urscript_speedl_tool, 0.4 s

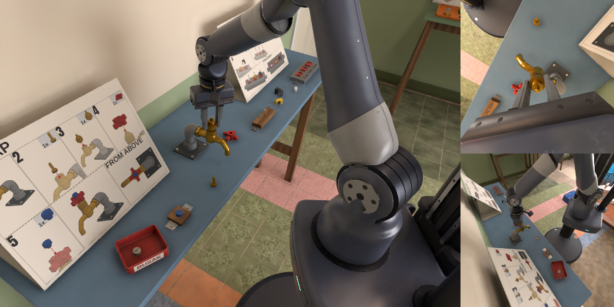R -23 554 752, 0 100 0, -92 0 -39, 30. Camera 686, 4 66 75, 100 -6 0

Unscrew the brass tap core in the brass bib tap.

speedl(in_tool([0.000, 0.000, 0.000, 0.00, 0.00, -0.01]), a=5)
rq_move(151)
